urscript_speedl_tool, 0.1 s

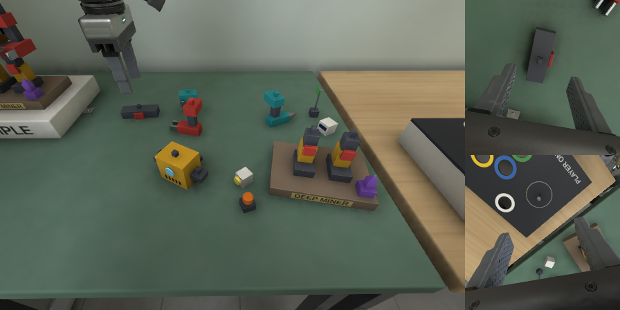R 398 35 226, 0 100 0, -49 0 -87, 69. L -211 208 431, 0 100 0, 8 0 -100, 57. Base. Head 8 45. Camera 297, 0 70 71, 100 0 0

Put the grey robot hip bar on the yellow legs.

speedl(in_tool([0.000, 0.000, 0.000, 0.00, 0.00, 0.00]), a=5) # right
rq_move(95) # right
speedl(in_tool([-0.006, 0.000, 0.049, 0.00, 0.00, 0.00]), a=5) # left
rq_move(122) # left
set_base([0.000, 0.000, 0.00])
set_head([0.00, 0.00])
